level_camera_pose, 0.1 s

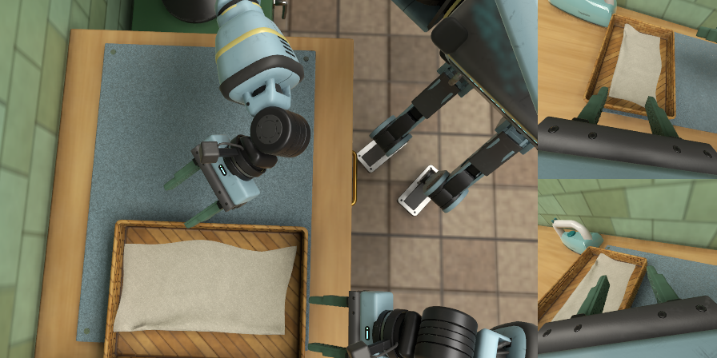R -142 816 95, -76 48 -44, -50 0 86, 60. L 76 813 -96, -72 69 2, 3 0 100, 60. Camera 985, 0 99 16, 100 0 0
R465704274424548456450500586060 L519703226428569502503500600060

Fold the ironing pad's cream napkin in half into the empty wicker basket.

R468702282424548456450499586062 L521701227428570503503500600061
